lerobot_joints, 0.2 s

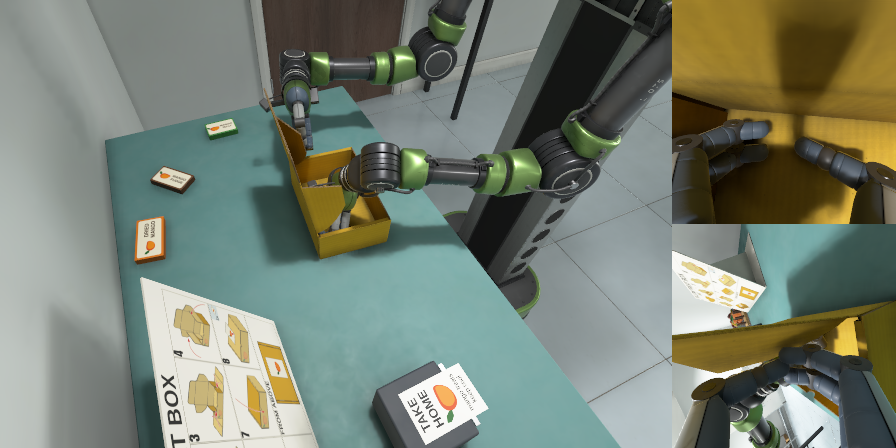R joints 14 6 88 98 -85 99, 554 -102 143, 21 83 -52, -22 -47 -85, 0, tips 0 -4 128, 12 4 130, -12 6 130. L joints -21 5 91 29 -67 90, 565 15 4, 46 6 -89, -9 -99 -11, 24, tips 0 19 125, 12 -23 131, -12 -22 127. Torso joints 615. Base. Camera 771 521 714, -27 -56 -78, -91 41 2
{"right_j1.pos": 13.6, "right_j2.pos": 6.4, "right_j3.pos": 88.1, "right_j4.pos": 98.4, "right_j5.pos": -84.9, "right_j6.pos": 98.8, "right_grip.pos": 0, "right_thumb_x.pos": 0.0, "right_thumb_y.pos": -3.5, "right_thumb_z.pos": 128.3, "right_index_x.pos": 11.5, "right_index_y.pos": 3.9, "right_index_z.pos": 130.0, "right_middle_x.pos": -11.5, "right_middle_y.pos": 6.3, "right_middle_z.pos": 130.1, "left_j1.pos": -20.9, "left_j2.pos": 5.4, "left_j3.pos": 91.5, "left_j4.pos": 29.0, "left_j5.pos": -67.0, "left_j6.pos": 90.4, "left_grip.pos": 19, "left_thumb_x.pos": 0.0, "left_thumb_y.pos": 18.5, "left_thumb_z.pos": 125.4, "left_index_x.pos": 11.5, "left_index_y.pos": -22.6, "left_index_z.pos": 130.6, "left_middle_x.pos": -11.5, "left_middle_y.pos": -21.6, "left_middle_z.pos": 127.1, "t1.pos": 614.6, "forward.pos": 0.0, "left.pos": 0.0, "turn_left.pos": 0.0}

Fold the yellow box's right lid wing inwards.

{"right_j1.pos": 10.9, "right_j2.pos": 9.8, "right_j3.pos": 83.6, "right_j4.pos": 98.5, "right_j5.pos": -82.5, "right_j6.pos": 97.2, "right_grip.pos": 0, "right_thumb_x.pos": 0.0, "right_thumb_y.pos": -4.6, "right_thumb_z.pos": 128.3, "right_index_x.pos": 11.5, "right_index_y.pos": 3.0, "right_index_z.pos": 130.0, "right_middle_x.pos": -11.5, "right_middle_y.pos": 5.4, "right_middle_z.pos": 130.1, "left_j1.pos": -20.9, "left_j2.pos": 5.3, "left_j3.pos": 90.0, "left_j4.pos": 29.2, "left_j5.pos": -66.2, "left_j6.pos": 89.9, "left_grip.pos": 23, "left_thumb_x.pos": 0.0, "left_thumb_y.pos": 23.2, "left_thumb_z.pos": 129.0, "left_index_x.pos": 11.5, "left_index_y.pos": -22.1, "left_index_z.pos": 130.6, "left_middle_x.pos": -11.5, "left_middle_y.pos": -23.1, "left_middle_z.pos": 130.7, "t1.pos": 613.8, "forward.pos": 0.0, "left.pos": 0.1, "turn_left.pos": 0.0}
